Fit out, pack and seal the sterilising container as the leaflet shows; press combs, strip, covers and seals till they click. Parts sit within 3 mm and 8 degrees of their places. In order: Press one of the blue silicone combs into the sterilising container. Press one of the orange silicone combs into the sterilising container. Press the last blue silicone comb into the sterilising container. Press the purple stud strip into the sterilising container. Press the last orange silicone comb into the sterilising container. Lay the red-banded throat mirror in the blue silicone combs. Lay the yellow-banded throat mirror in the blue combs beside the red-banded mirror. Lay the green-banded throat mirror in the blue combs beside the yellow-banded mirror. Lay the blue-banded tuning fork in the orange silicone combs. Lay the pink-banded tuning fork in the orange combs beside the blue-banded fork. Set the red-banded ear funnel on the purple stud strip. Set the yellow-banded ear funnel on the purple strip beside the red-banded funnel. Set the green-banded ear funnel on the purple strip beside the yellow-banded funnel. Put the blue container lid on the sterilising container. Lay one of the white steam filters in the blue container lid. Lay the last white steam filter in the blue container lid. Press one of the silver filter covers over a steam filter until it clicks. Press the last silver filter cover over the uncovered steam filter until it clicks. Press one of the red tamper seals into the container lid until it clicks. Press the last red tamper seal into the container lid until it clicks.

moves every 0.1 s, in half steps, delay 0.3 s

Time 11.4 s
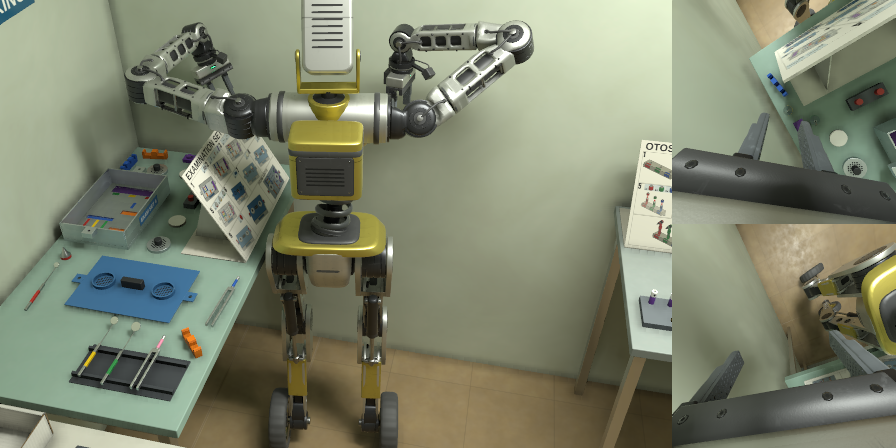C538 R540750695500600500459500409110e606687667 L410769747537592489426523437038e368721684

L562580488482448497500
L572578486482452497500
L574578486484454496500e506512516
L566578488486458496500e511512524
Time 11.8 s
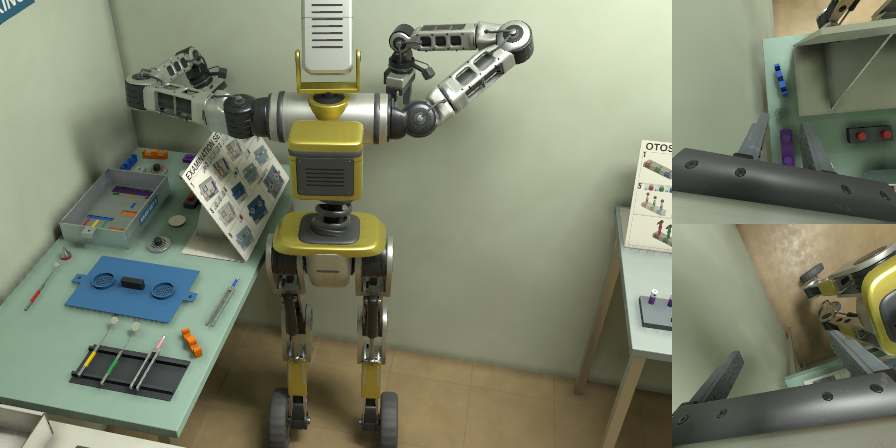C538 R540750695500600500459500409110e606687667 L414786747545589492458514411038e368725684

L554574490488466496500e513516524
L532562493492478498500e511514520
L516544498496490500500
L504522500498496500500
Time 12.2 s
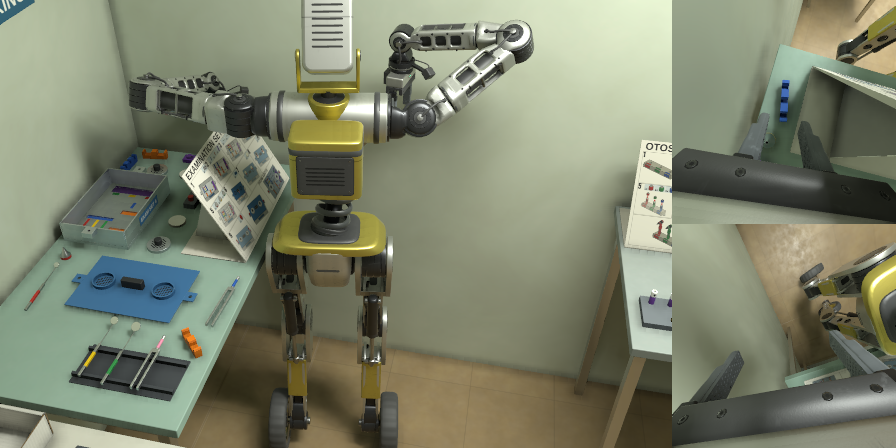C538 R540750695500600500459500409110e606687667 L429803744549587497488503401038e370728688

L500508500
hold
hold
L508514500
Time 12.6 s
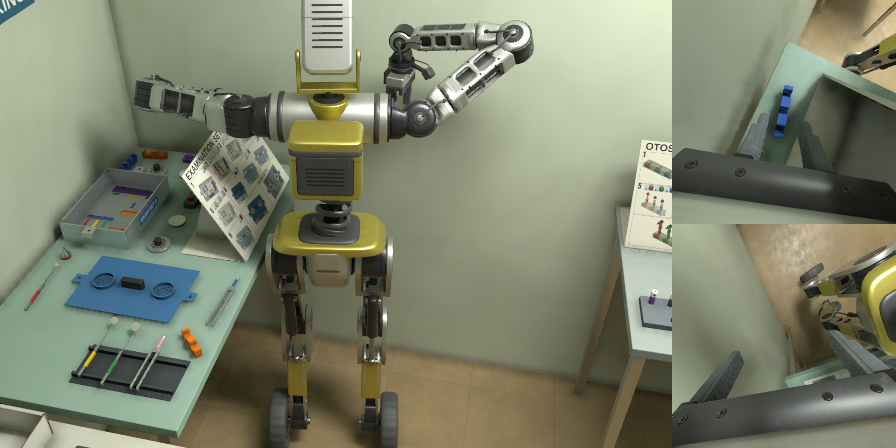C538 R540750695500600500459500409110e606687667 L432811743550587498496499400038e371730690

L518528499502502500500
L524540499
L524542499
L520536499
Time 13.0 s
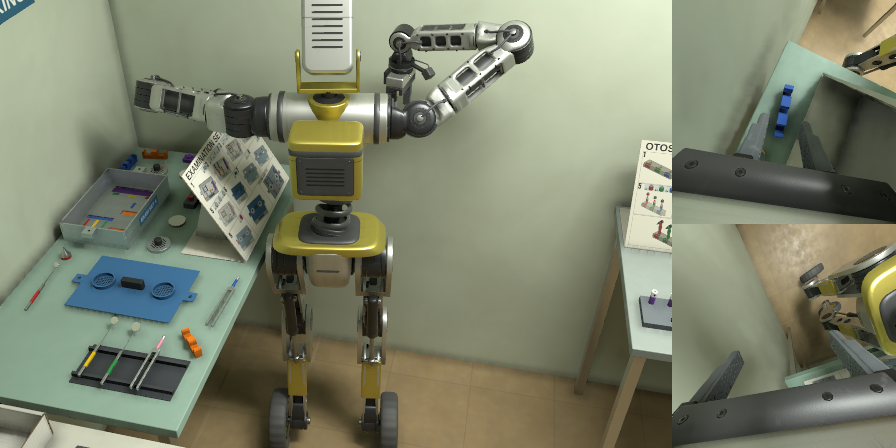C538 R540750695500600500459500409110e606687667 L433813743550587498496500400038e372731692

L514524500
L508512498
hold
L500500500
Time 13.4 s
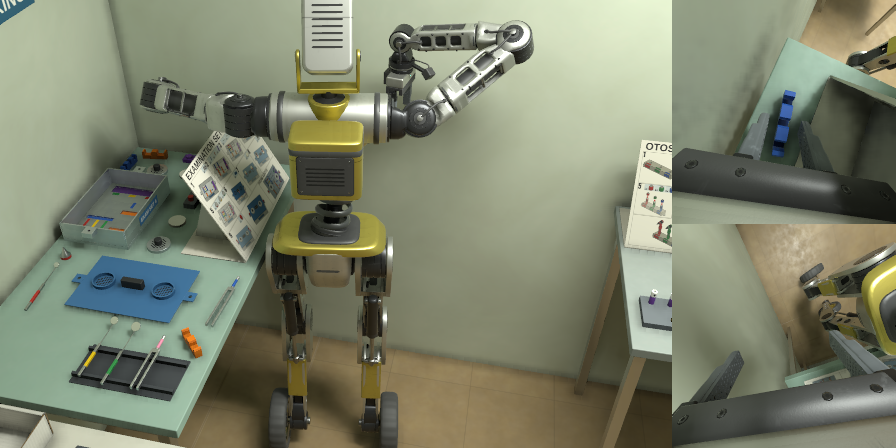C538 R540750695500600500459500409110e606687667 L437821743550587498495500400038e375734695

L500500500500500500462
hold
L500500500
hold
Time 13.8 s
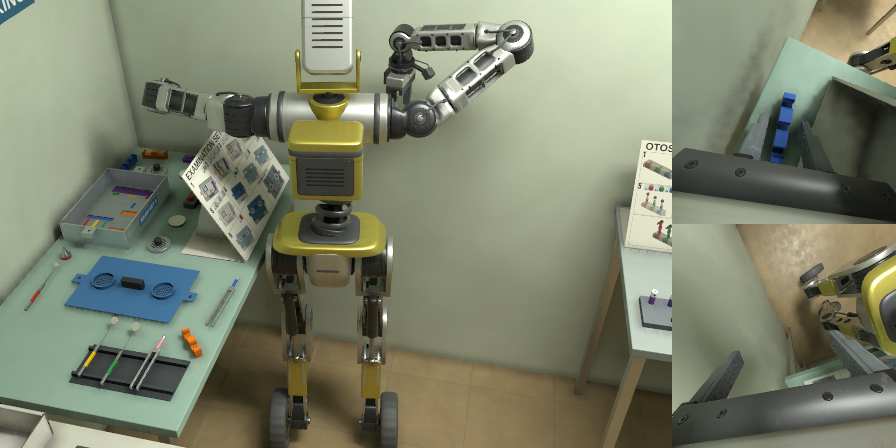C538 R540750695500600500459500409110e606687667 L438822743550587498495500400038e375734696

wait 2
L490486500500498502500
L474470501498494504500
L444464500496486510500
L418466501492480516500
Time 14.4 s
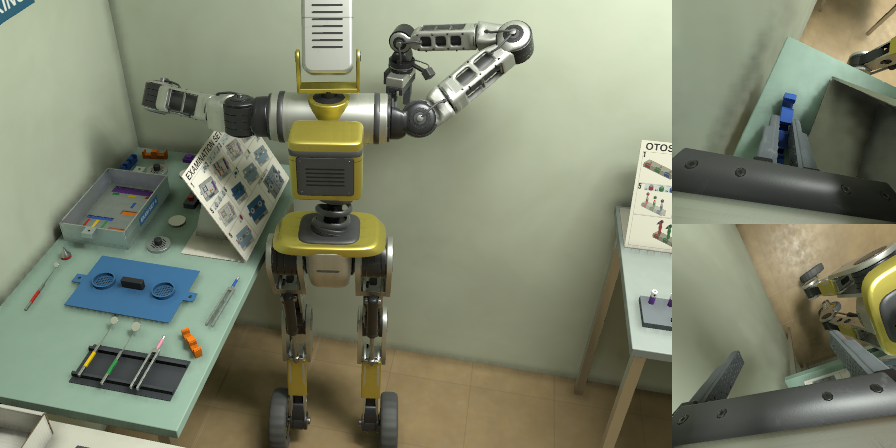C538 R540750695500600500459500409110e606687667 L438821743550587498495500400013e375734695

L398466499491474520500
L390468497491468522500
L388470493491462522500
L388468491491458522500
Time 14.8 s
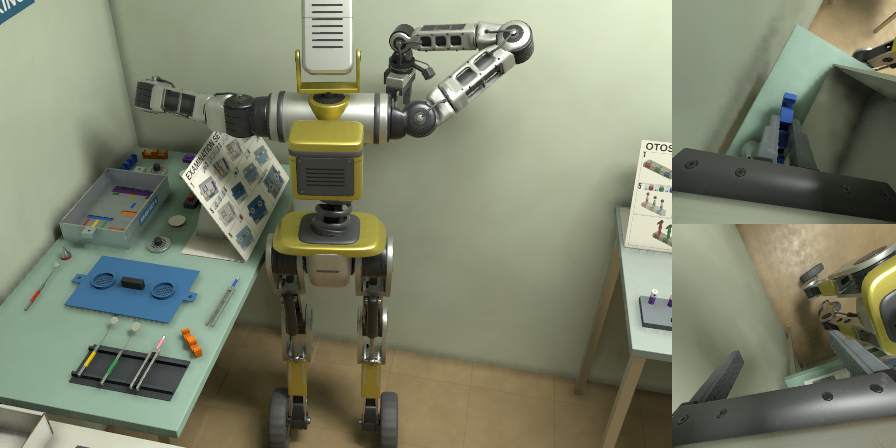C538 R540750695500600500459500409110e606687667 L425814743542591500507497400013e369729687

L388468487491452520500
L391470483489448518500
L401472481491444516500
L409474479491442516500
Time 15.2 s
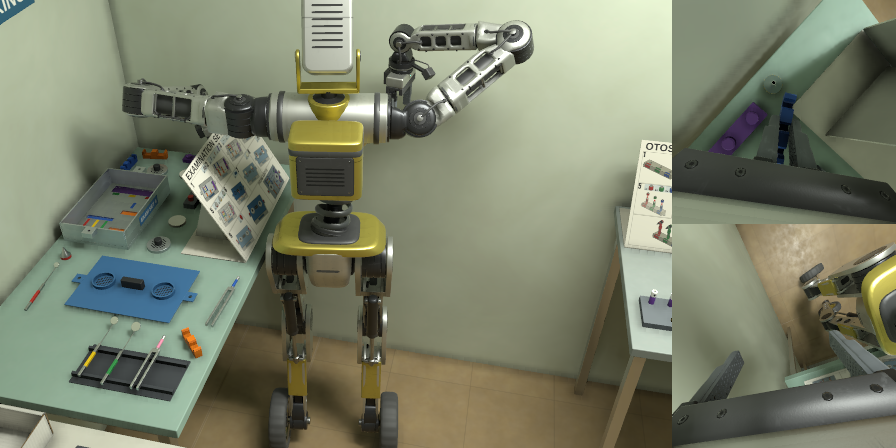C538 R540750695500600500459500409110e606687667 L401807742527596504536494407013e364727675

L419476474492438514500
L427478472492436512500
L435482470492434510500
L441484468494434508500
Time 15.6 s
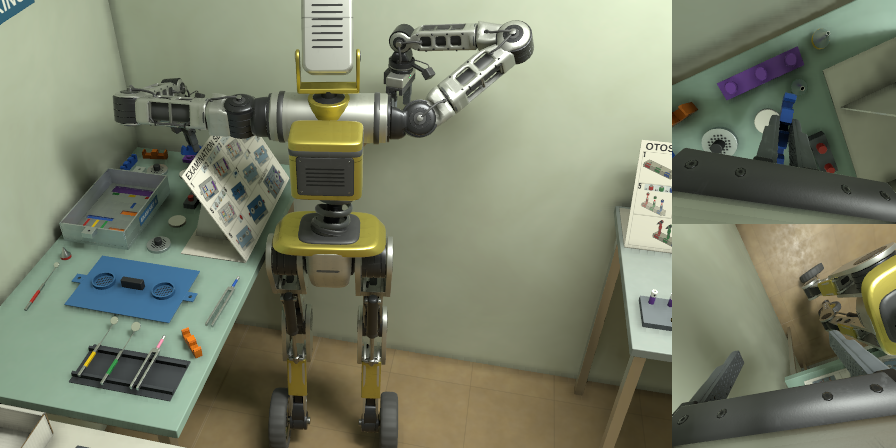C538 R540750695500600500459500409110e606687667 L380801737513599505571494430013e362727665

L449486464496434508500e499512460
L451488462496434508500e501514458
L451490460498434508500e501514458
L449492456500434510500e503516452
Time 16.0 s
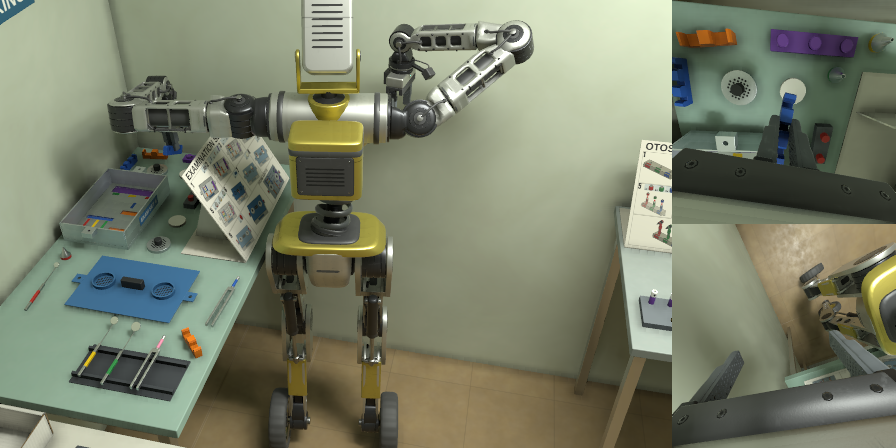C538 R540750695500600500459500409110e606687667 L366797731504600505596498472013e361729656

L448494450502436514500
L446496446502438516500
L442498442504442516500
L440500438507444518500
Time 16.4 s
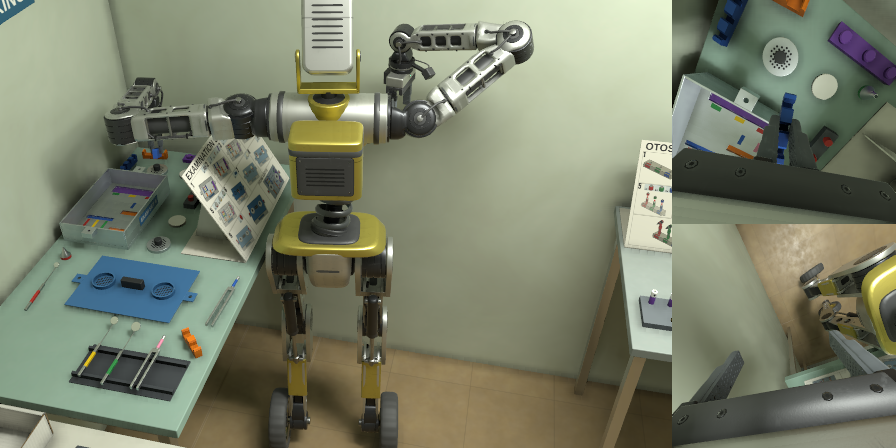C538 R540750695500600500459500409110e606687667 L356795721495600504598504520013e362732646

L438502432509446522500e516518435
L436504428511448524500
L434508424515450526500
L432510422517452527500
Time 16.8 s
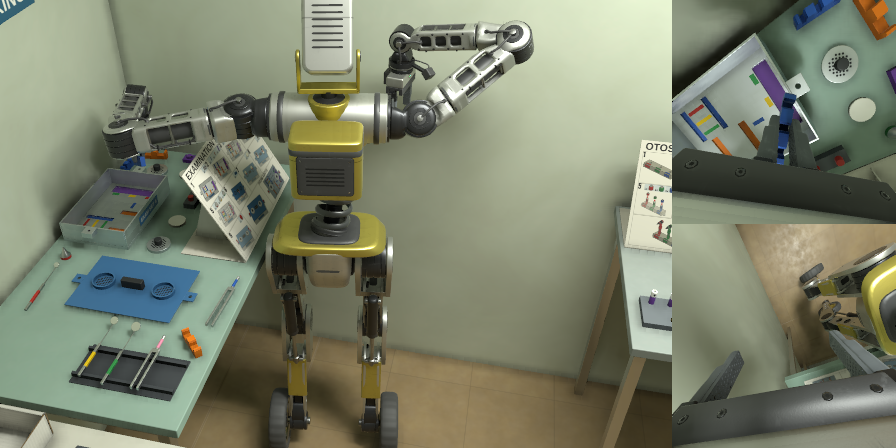C538 R540750695500600500459500409110e606687667 L343795709481598503580514559013e364735634

L431520420517456527500e532520435
L434534422519458525500
L444554436519464523500
L456566449515474518500
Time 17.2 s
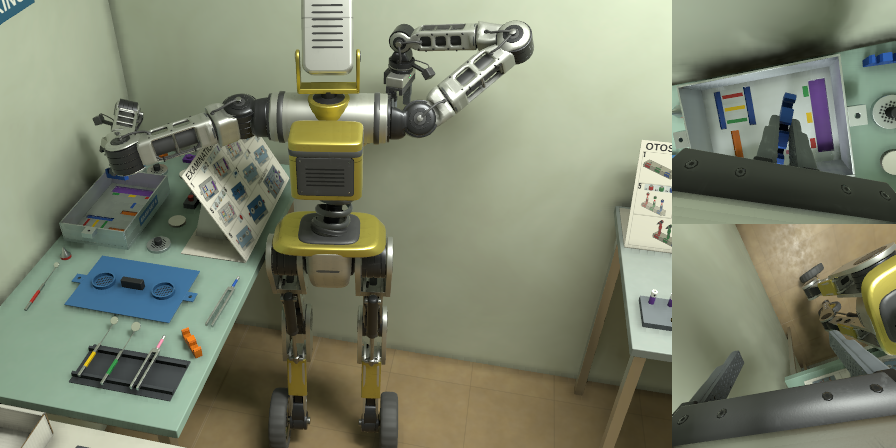C538 R540750695500600500459500409110e606687667 L329797692461592503550518585013e370738620

L473564469508486512500e512526492
L488554484504492506500e506524500
L496532496e502516504
L500514500e500506504
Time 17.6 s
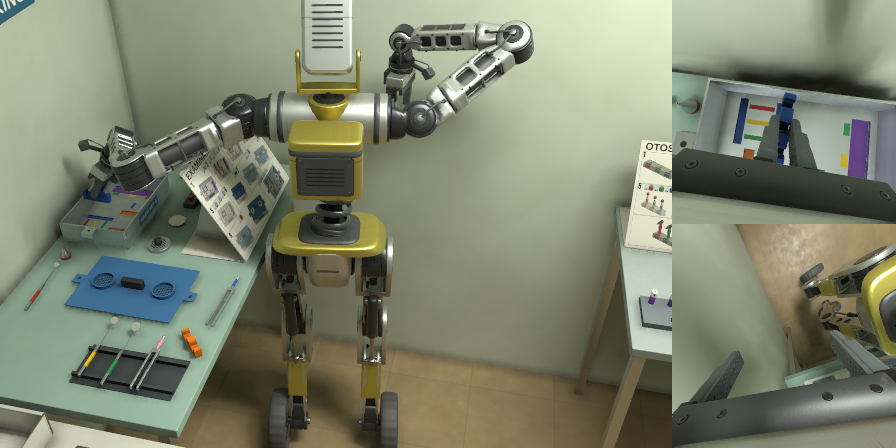C538 R540750695500600500459500409110e606687667 L318809680448585503526513596013e374743614

hold
L500502500
hold
hold
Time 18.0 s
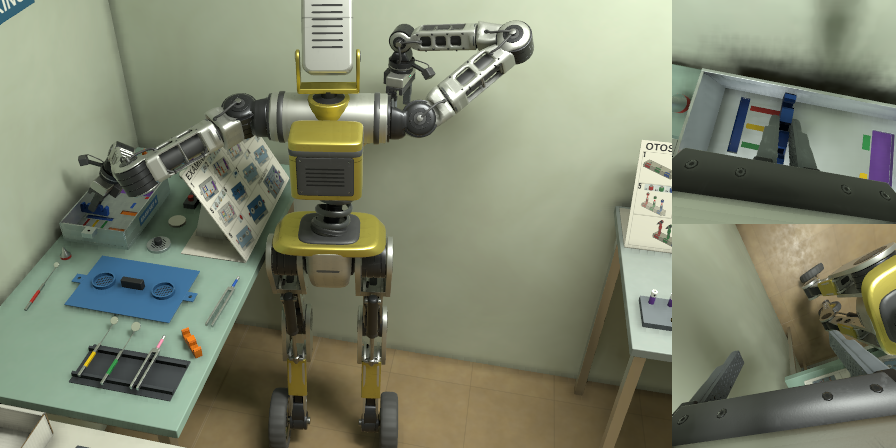C538 R540750695500600500459500409110e606687667 L317815679446584503524512596013e374745615

hold
L504508500
L506516500
L504518500
L500516500
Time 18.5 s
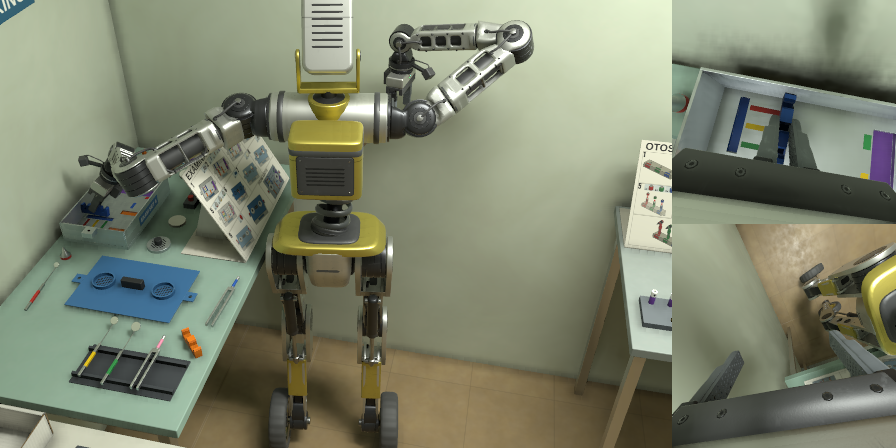C538 R540750695500600500459500409110e606687667 L317815679446584503524513596013e374745615

L502512500
L506508500
L510504498
L512506496500500498500
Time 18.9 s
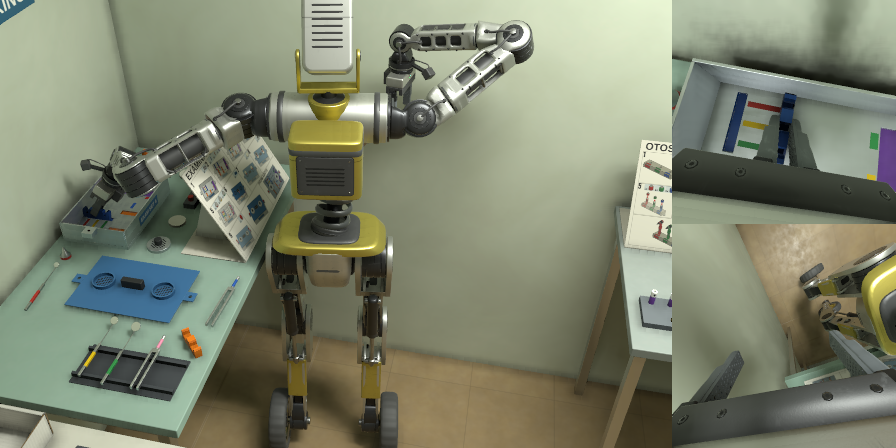C538 R540750695500600500459500409110e606687667 L318819679446584503524513596013e374746616

L508506496500500496500
L506508498498500492500
L506508500
L506508504500500496500
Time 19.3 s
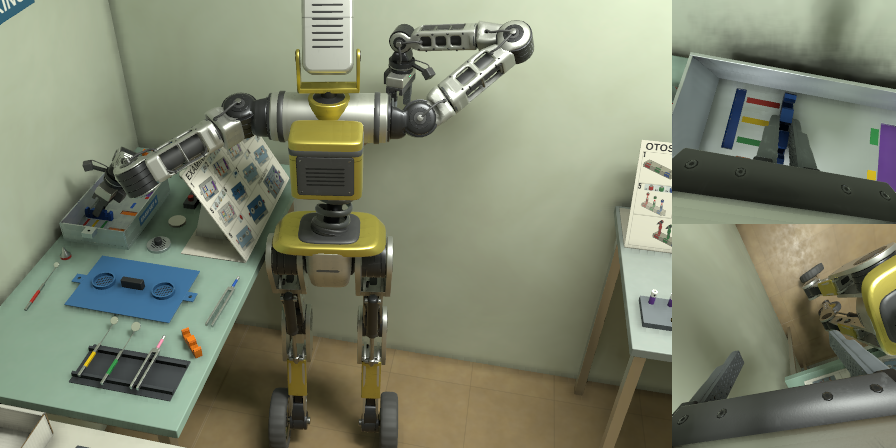C538 R540750695500600500459500409110e606687667 L319819679446584503524512596013e374746615

L508506504504500496500
L506506504510498496500
L506506500516498494500
L504506498520500493500
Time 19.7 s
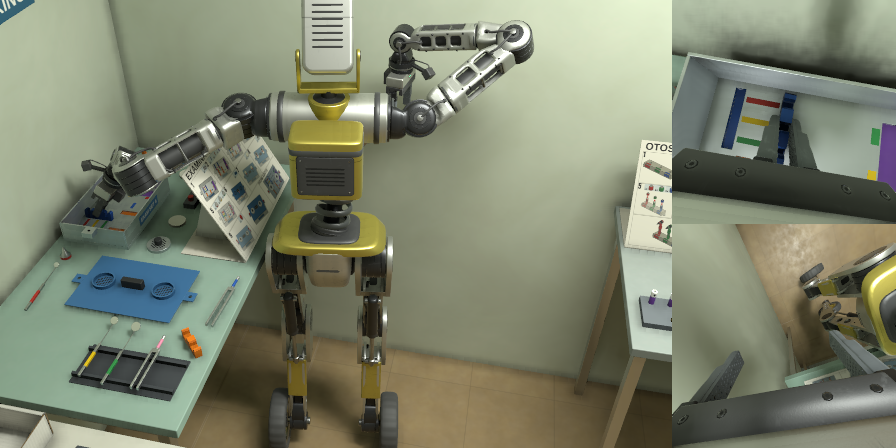C538 R540750695500600500459500409110e606687667 L319819679448586503525512596013e374746616

L504506498514502494500e506490486
L504510500
L504516500e492490506
L504522500
